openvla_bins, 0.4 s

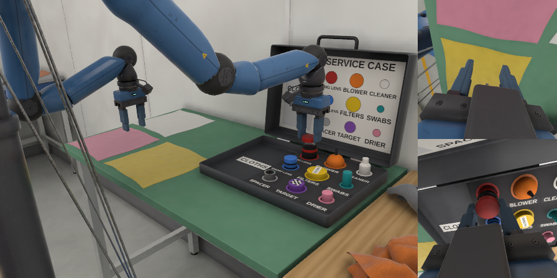R 295 -10 1102, 6 93 36, 67 23 -70, 43. L -251 -48 1263, 6 93 36, 74 -28 61, 51. Base. Camera 498, -6 -93 -36

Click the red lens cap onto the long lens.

129 135 131 128 128 128 91 128 128 128 128 128 128 138 128 128 128
